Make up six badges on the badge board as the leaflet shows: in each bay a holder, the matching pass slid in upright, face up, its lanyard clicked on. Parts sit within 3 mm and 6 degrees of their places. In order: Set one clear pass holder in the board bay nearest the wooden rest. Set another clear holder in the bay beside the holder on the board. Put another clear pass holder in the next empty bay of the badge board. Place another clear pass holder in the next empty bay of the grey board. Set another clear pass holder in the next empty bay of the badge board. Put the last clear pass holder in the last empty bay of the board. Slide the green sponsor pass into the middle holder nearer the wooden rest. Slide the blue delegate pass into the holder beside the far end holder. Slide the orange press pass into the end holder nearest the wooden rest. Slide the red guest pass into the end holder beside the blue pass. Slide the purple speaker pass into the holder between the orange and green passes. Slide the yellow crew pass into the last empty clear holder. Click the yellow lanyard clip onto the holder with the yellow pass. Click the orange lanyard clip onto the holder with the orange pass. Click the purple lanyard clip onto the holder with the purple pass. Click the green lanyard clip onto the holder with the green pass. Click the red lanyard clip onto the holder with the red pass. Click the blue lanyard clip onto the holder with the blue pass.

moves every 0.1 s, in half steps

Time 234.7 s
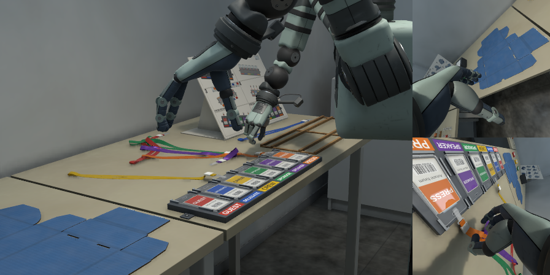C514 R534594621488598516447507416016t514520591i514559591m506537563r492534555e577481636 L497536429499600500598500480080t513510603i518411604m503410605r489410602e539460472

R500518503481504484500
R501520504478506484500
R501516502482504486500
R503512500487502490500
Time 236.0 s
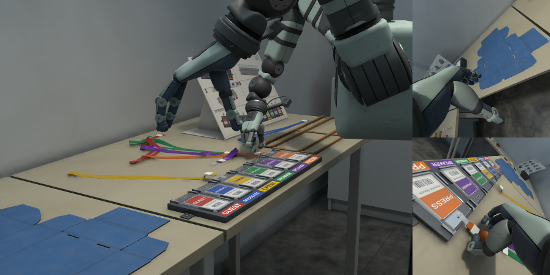C514 R535601620515598490445500416016t514520591i514559591m506537563r492534555e571491641 L497536429500600500598500480080t513510603i518411604m503410605r489410602e539460472

R502514499
R502512499
R502508499
hold
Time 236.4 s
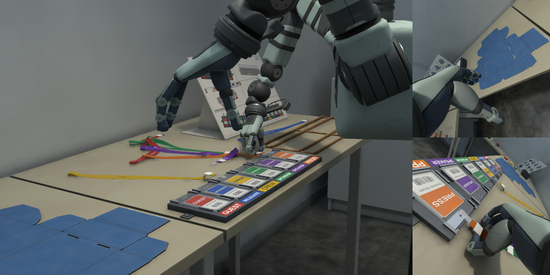C514 R535603620516598489445500416016t514520591i514559591m506537563r492534555e569494642 L497536429499600500598500480080t513510603i518411604m503410605r489410602e539460472

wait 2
Rt501503499i501497500
Rt501505500i501495501
hold
Ri500495500
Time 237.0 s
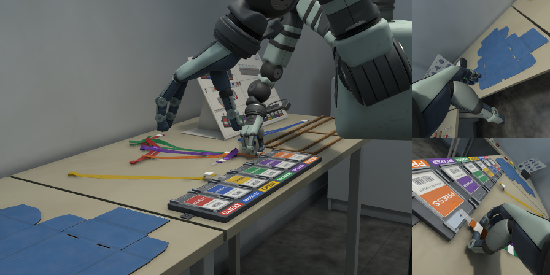C514 R535603620516598489445500416009t515524591i515555592m506537563r492534555e569494642 L497536429499600500598500480080t513510603i518411604m503410605r489410602e539460472

Ri500494500
Rt500501500i500494500
Rt500498499i500499499
Rt500502498i501498498m500500499r500500499
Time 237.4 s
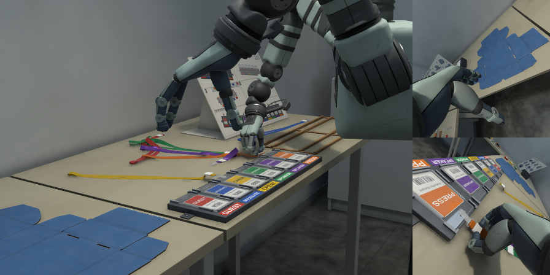C514 R535603620516598489445500416008t514523591i515551592m506537563r492534555e569494642 L497536429500600500598500480080t513510603i518411604m503410605r489410602e539460472

Rt500505497i501497497m500500497r500500497
Ri501495497
Rt501506498i501493497m500500497
Rm500500497r500500498
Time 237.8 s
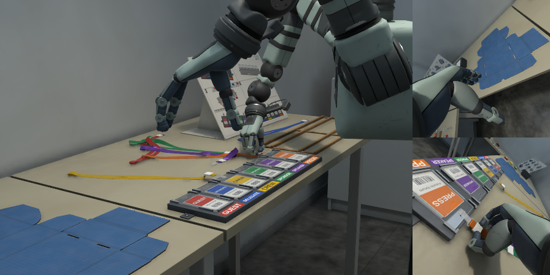C514 R535603620516598489445500416007t515524591i515552591m506537559r492534552e569494642 L497536429500600500598500480080t513510603i518411604m503410605r489410602e539460472

Rr500500498
Rt500506497m500500497r500500498
hold
R502494499m500500497r500500498
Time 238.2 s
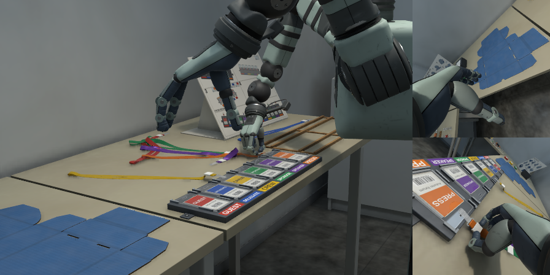C514 R535603620516598489445500416007t515524591i515551592m506537556r492534550e569494642 L497536429500600500598500480080t513510603i518411604m503410605r489410602e539460472

R502488499
R507484500502500503500
R517484503505500506500m500501498r500501499
R526484505508500511500
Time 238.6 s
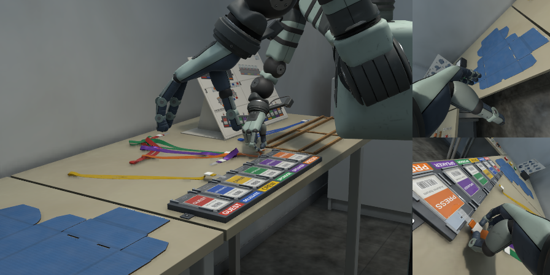C514 R537600621512599492445500416008t515524591i515551592m506538553r492534548e571491641 L497536429500600500598500480080t513510603i518411604m503410605r489410602e539460472

R536482508510502517500
R537482510510502517500r499501499
R530484507510502513500
R507492502506502508500
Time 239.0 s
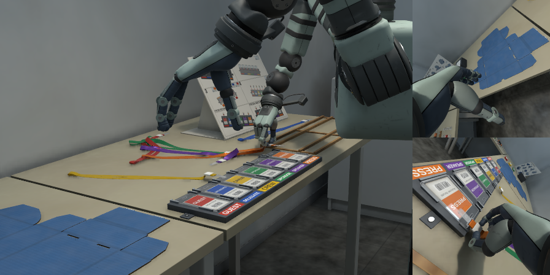C514 R543597623502600499444500417008t515524591i515551592m506538553r491536547e578485640 L497536429499600500598500480080t513510603i518411604m503410605r489410602e539460472

R474502492
R456508488
R453510487
R467506489
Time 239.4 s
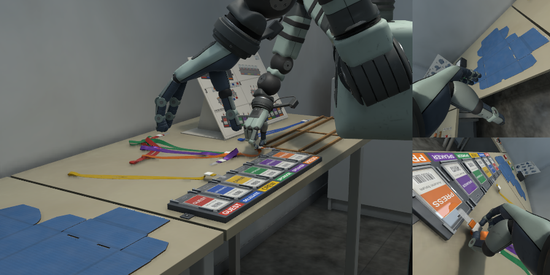C514 R534599621501600499444500417008t515524591i515551592m506538553r491536547e575487640 L497536429500600500598500480080t513510603i518411604m503410605r489410602e539460472

hold
R499498498
R502498499
hold
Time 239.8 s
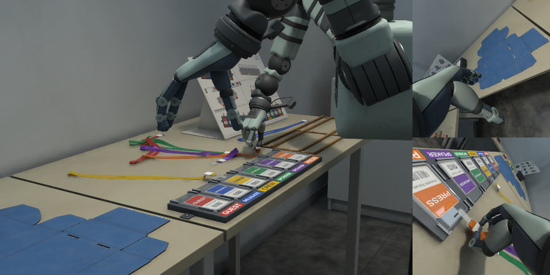C514 R534599621501600499444500417008t515524591i515551592m506538553r491536547e574488640 L497536429499600500598500480080t513510603i518411604m503410605r489410602e539460472

R502500499501498502500
R503502500504498502500
R505504504505496504500
R507508502
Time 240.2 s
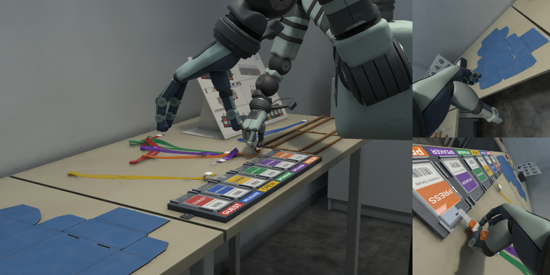C514 R534600621499600501446501416008t515524591i515551592m506538553r491536547e573488640 L497536429500600500598500480080t513510603i518411604m503410605r489410602e539460472

R503512500
hold
hold
hold
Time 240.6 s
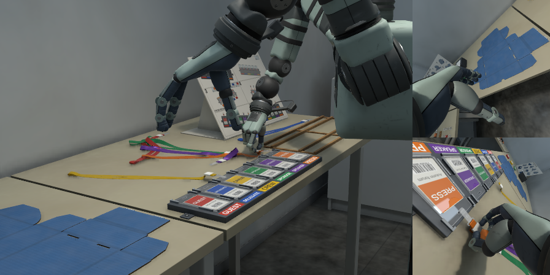C514 R534601621499600501446501416008t515524591i515552592m506538553r491536547e573489641 L497536429500600500598500480080t513510603i518411604m503410605r489410602e539460472

hold
hold
hold
hold
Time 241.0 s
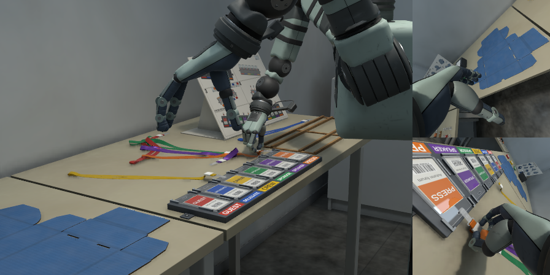C514 R534601621499600501446501416008t515524591i515552592m506538553r491536547e573489641 L497536429500600500598500480080t513510603i518411604m503410605r489410602e539460472

hold
hold
hold
hold
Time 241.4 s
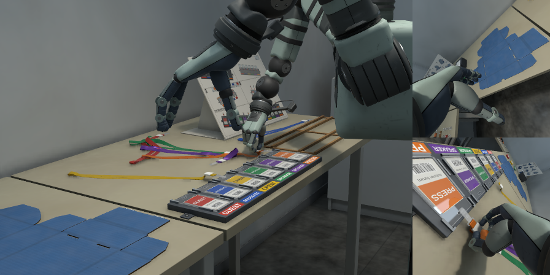C514 R534601621499600501446501416008t515524591i515552592m506538553r491536547e573489641 L497536429500600500598500480080t513510603i518411604m503410605r489410602e539460472

hold
R504496499501498502500
R504492499502496503500
R502496499
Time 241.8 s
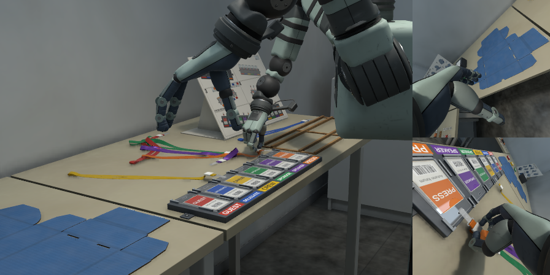C514 R534600621498600502447501415008t515524591i515552592m506538553r491536547e573488640 L497536429500600500598500480080t513510603i518411604m503410605r489410602e539460472

R502504499
hold
hold
hold
hold
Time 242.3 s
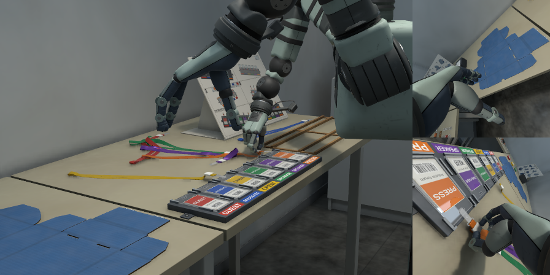C514 R534601621498600502447501415008t515524591i515552592m506538553r491536547e573489641 L497536429500600500598500480080t513510603i518411604m503410605r489410602e539460472

R500494497505504506500
R500492497510506513500e521492502
R502496499508504511500
R503502498
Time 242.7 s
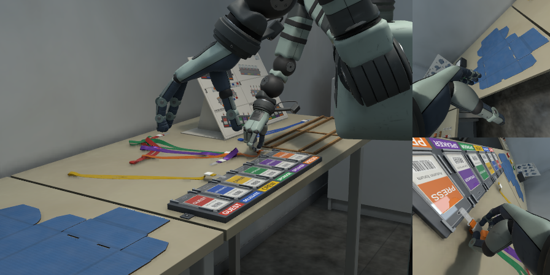C514 R534600621492599507445501417008t515524591i515552592m506538553r491536547e576488641 L497536429500600500598500480080t513510603i518411604m503410605r489410602e539460472

R502504499
hold
hold
hold
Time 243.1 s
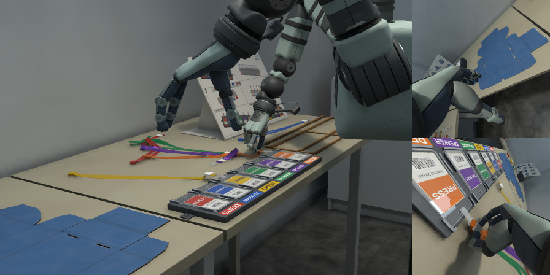C514 R534601621492599507445501417008t515524590i515552592m506538553r491536547e575489641 L497536429500600500598500480080t513510603i518411604m503410605r489410602e539460472

R506494501502498503500
R508490501504496505500
R506496501
R502504499501498502500
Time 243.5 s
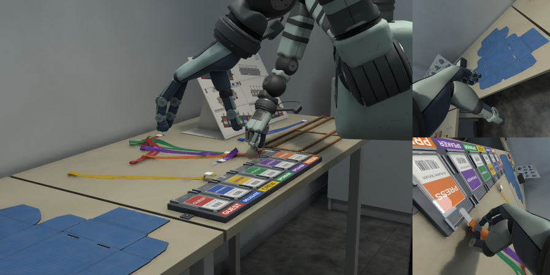C514 R535600622489599509446501416008t515524591i515552592m506538553r491536547e576488641 L497536429499600500598500480080t513510603i518411604m503410605r489410602e539460472

hold
hold
hold
hold
Rt500503499i501496499
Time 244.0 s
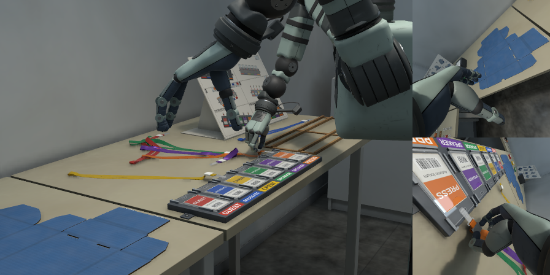C514 R535601621489599509446502416008t515524591i515552592m506538553r491536547e576488641 L497536429500600500598500480080t513510603i518411604m503410605r489410602e539460472

Rt501500500i500499500
Rt500499500i500501500
hold
Rt500498500i500502500
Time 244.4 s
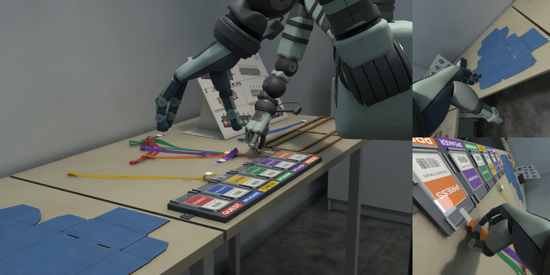C514 R535601621489599509446502416009t515524591i515552592m506538553r491536547e576488641 L497536429500600500598500480080t513510603i518411604m503410605r489410602e539460472

Rt500498500i500502500
Rt499495500i499506499m500499504r500499503
Rt499496500i499506500m500498506r500499504
Rt499498500i499505500m500498506r500499504
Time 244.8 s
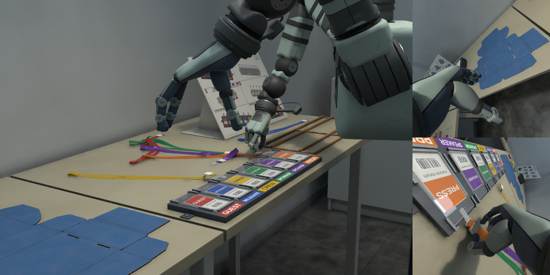C514 R535601621489599509446502416016t514519591i514558592m506536557r491535550e576488641 L497536429500600500598500480080t513510603i518411604m503410605r489410602e539460472

Rm500500505r501499505
R502496499m500501504
R502492499r500500503
R503486500r500500502
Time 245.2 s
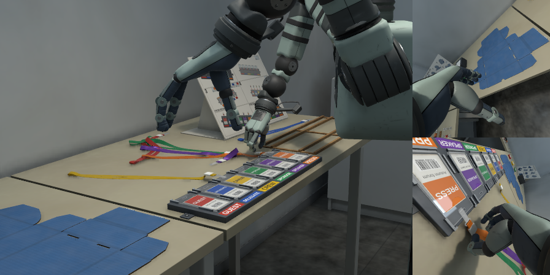C514 R535600622489599509446502416016t514519591i514560592m506537562r492534555e576488641 L497536429500600500598500480080t513510603i518411604m503410605r489410602e539460472

R503480500
R502482499
R502488499
R502496499
